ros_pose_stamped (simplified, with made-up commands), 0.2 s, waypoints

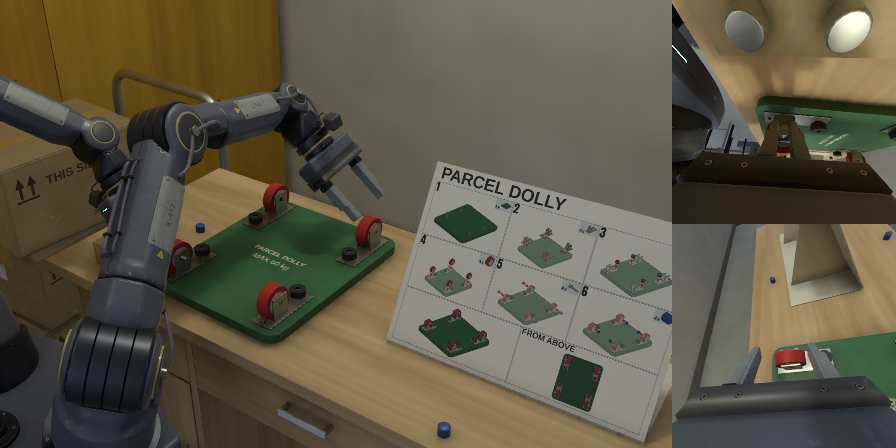R 639 -200 865, 11 -72 -68, -98 1 -17, 66. L 379 55 810, -1 -65 -76, 100 -2 -1, 14. Base. Camera -411 -912 1550, 70 52 -50, 59 -81 -2
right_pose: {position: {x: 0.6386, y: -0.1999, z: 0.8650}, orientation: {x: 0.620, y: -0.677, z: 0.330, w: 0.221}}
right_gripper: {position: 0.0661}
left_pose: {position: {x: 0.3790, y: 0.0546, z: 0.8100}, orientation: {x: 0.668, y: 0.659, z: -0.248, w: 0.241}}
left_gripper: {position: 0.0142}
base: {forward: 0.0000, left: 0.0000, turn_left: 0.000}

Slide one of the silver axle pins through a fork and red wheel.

right_pose: {position: {x: 0.6390, y: -0.1998, z: 0.8643}, orientation: {x: 0.621, y: -0.675, z: 0.331, w: 0.219}}
left_pose: {position: {x: 0.3792, y: 0.0556, z: 0.8101}, orientation: {x: 0.671, y: 0.657, z: -0.246, w: 0.240}}
left_gripper: {position: 0.0282}
